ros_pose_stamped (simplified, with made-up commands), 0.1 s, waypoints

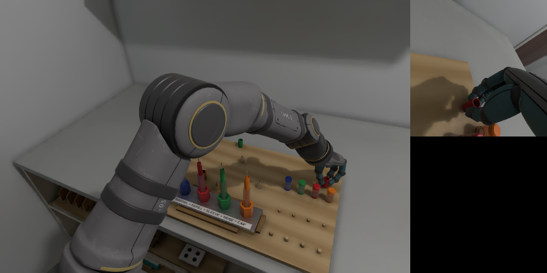R 567 -235 840, 0 0 -100, 64 -77 0, 8, tips 12 28 104, 20 49 106, 5 48 105. Base. Camera 23 -215 1354, 69 42 -59, 46 -89 -9
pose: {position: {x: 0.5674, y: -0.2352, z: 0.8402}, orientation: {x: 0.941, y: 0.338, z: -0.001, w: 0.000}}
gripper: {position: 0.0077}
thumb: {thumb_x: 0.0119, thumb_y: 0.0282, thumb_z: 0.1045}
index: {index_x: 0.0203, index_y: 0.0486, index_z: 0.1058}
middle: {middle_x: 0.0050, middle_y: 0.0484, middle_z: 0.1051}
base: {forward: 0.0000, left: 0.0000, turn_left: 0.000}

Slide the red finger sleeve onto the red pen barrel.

pose: {position: {x: 0.5647, y: -0.2315, z: 0.8564}, orientation: {x: 0.939, y: 0.343, z: 0.000, w: -0.001}}
gripper: {position: 0.0000}
thumb: {thumb_x: 0.0128, thumb_y: 0.0370, thumb_z: 0.1020}
index: {index_x: 0.0192, index_y: 0.0442, index_z: 0.1043}
middle: {middle_x: 0.0049, middle_y: 0.0467, middle_z: 0.1041}
base: {forward: 0.0001, left: 0.0006, turn_left: 0.000}
